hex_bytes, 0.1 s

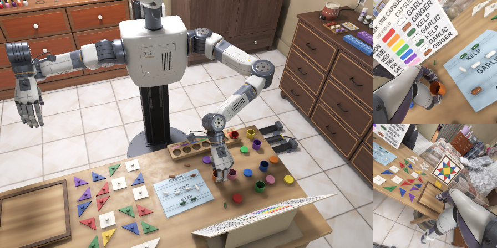R -531 747 798, 0 100 0, 27 0 -96, 96, tips 15 -12 123, 21 106 124, 4 106 125, -13 107 122, -28 104 102. L 137 989 698, 0 100 0, -35 0 94, 28, tips 15 -26 124, 24 -70 125, 6 -69 125, -10 -40 61, -20 -39 55. Base. Camera 1025, 1 71 71, 100 -1 0

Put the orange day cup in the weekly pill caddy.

80080080080080080000080080080080080080080080080080080080080080080079C884753800800800DB48008008008008008008008008008008008007F77FF7F3800800800
